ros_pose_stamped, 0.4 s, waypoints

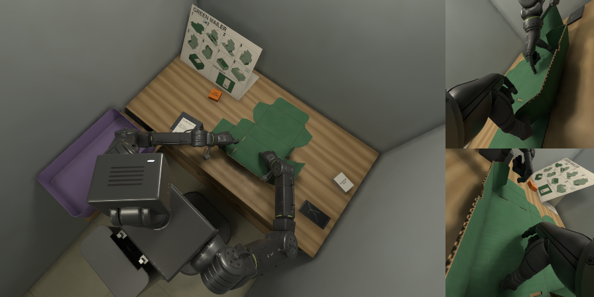R 511 -66 31, 0 0 -100, 39 92 0, 62, tips 12 -12 102, 13 89 104, 5 37 62, -9 34 56, -18 33 50. L 446 106 73, 24 -15 -96, -81 52 -28, 30, tips 13 -10 91, 13 -68 91, 5 -37 62, -8 -34 56, -18 -32 50. Base. Camera 131 -141 1223, 23 22 -95, 70 -72 1
right_pose: {position: {x: 0.5114, y: -0.0656, z: 0.0305}, orientation: {x: 0.197, y: 0.980, z: 0.001, w: 0.002}}
right_gripper: {position: 0.0618}
right_thumb: {thumb_x: 0.0125, thumb_y: -0.0116, thumb_z: 0.1022}
right_index: {index_x: 0.0127, index_y: 0.0889, index_z: 0.1036}
right_middle: {middle_x: 0.0051, middle_y: 0.0368, middle_z: 0.0624}
right_ring: {ring_x: -0.0085, ring_y: 0.0338, ring_z: 0.0556}
right_little: {little_x: -0.0182, little_y: 0.0330, little_z: 0.0503}
left_pose: {position: {x: 0.4457, y: 0.1059, z: 0.0726}, orientation: {x: -0.473, y: 0.870, z: -0.123, w: 0.069}}
left_gripper: {position: 0.0296}
left_thumb: {thumb_x: 0.0127, thumb_y: -0.0101, thumb_z: 0.0909}
left_index: {index_x: 0.0129, index_y: -0.0680, index_z: 0.0915}
left_middle: {middle_x: 0.0051, middle_y: -0.0368, middle_z: 0.0624}
left_ring: {ring_x: -0.0083, ring_y: -0.0338, ring_z: 0.0558}
left_little: {little_x: -0.0182, little_y: -0.0324, little_z: 0.0497}
base: {forward: 0.0000, left: 0.0000, turn_left: 0.000}

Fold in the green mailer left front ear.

right_pose: {position: {x: 0.5096, y: -0.0667, z: 0.0177}, orientation: {x: 0.198, y: 0.980, z: 0.000, w: -0.001}}
right_gripper: {position: 0.0464}
right_thumb: {thumb_x: 0.0143, thumb_y: -0.0054, thumb_z: 0.1036}
right_index: {index_x: 0.0137, index_y: 0.0749, index_z: 0.1066}
right_ring: {ring_x: -0.0086, ring_y: 0.0339, ring_z: 0.0563}
right_little: {little_x: -0.0178, little_y: 0.0333, little_z: 0.0504}
left_pose: {position: {x: 0.4587, y: 0.0477, z: 0.0832}, orientation: {x: -0.393, y: 0.909, z: -0.129, w: 0.054}}
left_gripper: {position: 0.0290}
left_thumb: {thumb_x: 0.0127, thumb_y: -0.0107, thumb_z: 0.0907}
left_index: {index_x: 0.0124, index_y: -0.0680, index_z: 0.0914}
left_middle: {middle_x: 0.0051, middle_y: -0.0367, middle_z: 0.0607}
left_ring: {ring_x: -0.0083, ring_y: -0.0338, ring_z: 0.0562}
left_little: {little_x: -0.0181, little_y: -0.0324, little_z: 0.0497}
base: {forward: 0.0007, left: 0.0002, turn_left: 0.000}
